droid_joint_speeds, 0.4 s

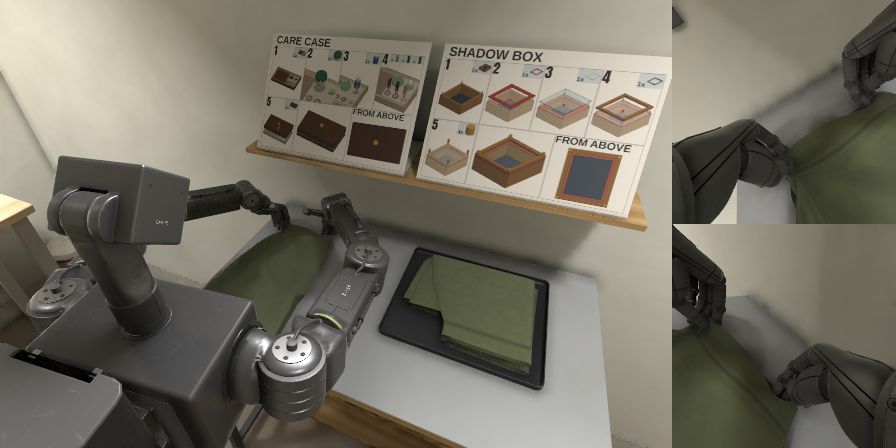R joints 78 12 -83 47 72 -49 33, 706 -30 14, -8 23 -97, 99 17 -4, 0, tips 11 57 93, 17 38 101, 2 41 101, -10 41 102, -23 44 92. L joints 86 23 -101 56 86 -41 36, 701 110 14, -7 -23 -97, -99 11 5, 0, tips 15 -43 100, 18 -51 107, 2 -40 103, -10 -38 101, -23 -40 92. Torso joints 618. Base. Camera -197 -379 782, 76 26 -60, 30 -95 -3

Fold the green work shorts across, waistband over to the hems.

[0.04, -0.02, 0.03, -0.05, 0.04, -0.04, -0.05, 0.98, -0.014, -0.107, 0.057, 0.005, 0.065, 0.031, -0.004, 0.038, 0.016, 0.000, 0.019, -0.001, 0.000, 0.018, 0.000, 0.03, 0.02, 0.00, 0.04, -0.01, -0.02, 0.03, 1.00, 0.000, 0.000, 0.000, 0.000, 0.000, 0.000, 0.000, 0.000, 0.000, 0.000, 0.000, 0.000, 0.000, 0.000, 0.000, 0.000, 0.000, 0.000, 0.000]
